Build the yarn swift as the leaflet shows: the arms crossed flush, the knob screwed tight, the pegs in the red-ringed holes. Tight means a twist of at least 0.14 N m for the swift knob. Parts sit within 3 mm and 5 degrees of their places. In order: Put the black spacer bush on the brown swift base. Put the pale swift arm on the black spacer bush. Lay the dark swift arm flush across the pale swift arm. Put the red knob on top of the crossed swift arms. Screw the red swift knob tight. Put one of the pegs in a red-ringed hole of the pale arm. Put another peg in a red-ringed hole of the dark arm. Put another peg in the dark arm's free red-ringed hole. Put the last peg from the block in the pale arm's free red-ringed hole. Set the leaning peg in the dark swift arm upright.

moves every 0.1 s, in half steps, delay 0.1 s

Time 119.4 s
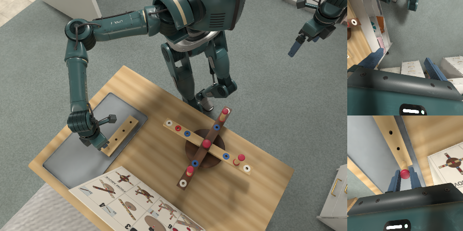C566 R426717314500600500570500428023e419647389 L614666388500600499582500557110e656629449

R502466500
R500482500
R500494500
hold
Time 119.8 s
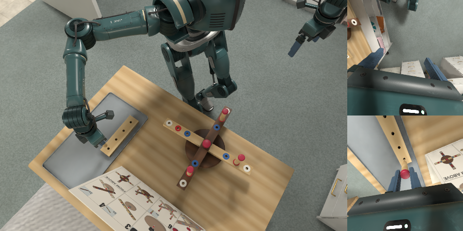C566 R426708314500600500570500428023e418647390 L614666388500600499582500557110e656629449

hold
hold
R523498506
R547494511500498500500
R574488519
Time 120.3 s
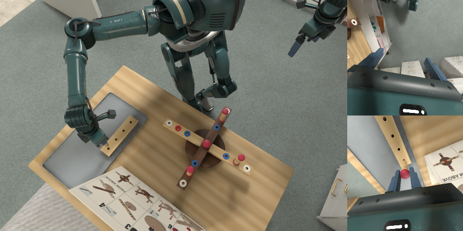C566 R429708315500600500570500428023e418647390 L614666388500600499582500557110e656629449

R593486523500498500500
R601486524e503506490
R605486526502496500500
R605484526
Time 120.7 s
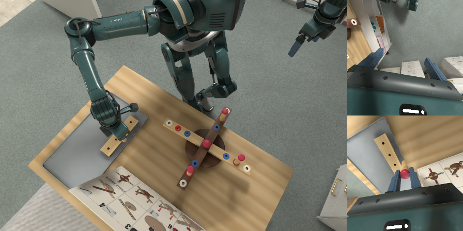C566 R449705320500600499571500429023e418647390 L614666388500600499582500557110e656630449

R605486526
R605486526500498498500
R603486526500496498500
R603484526
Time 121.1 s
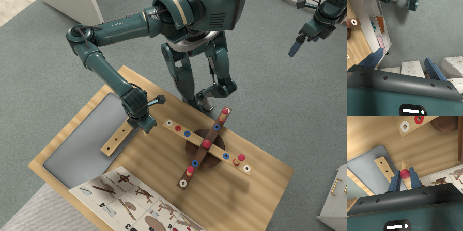C566 R471702325500600500572500431023e421648383 L614666388500600499582500557110e656630449

R605486526500498500500
R603488526500496500500
R597494524
R568508515
